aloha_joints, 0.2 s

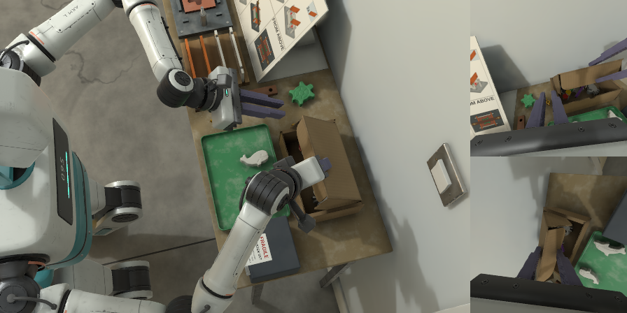R joints 80 19 -50 77 -119 84 125, 661 -52 939, 52 36 -78, -81 -9 -58, 41. L joints 99 36 -91 113 -137 77 79, 609 105 934, 83 -6 -55, -7 -100 0, 16. Torso joints 201. Base. Camera 439 -408 2033, 5 35 -93, 99 -17 -1
[1.724, 0.631, -1.580, 1.979, -2.390, 1.342, 1.385, 0.12, 1.392, 0.333, -0.877, 1.351, -2.076, 1.467, 2.181, 0.32, 0.201, 0.000, 0.000, 0.000]

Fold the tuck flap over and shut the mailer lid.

[1.755, 0.630, -1.511, 1.815, -2.146, 1.261, 1.093, 0.12, 1.294, 0.410, -0.893, 1.541, -2.175, 1.374, 2.243, 0.32, 0.202, 0.000, 0.000, 0.000]
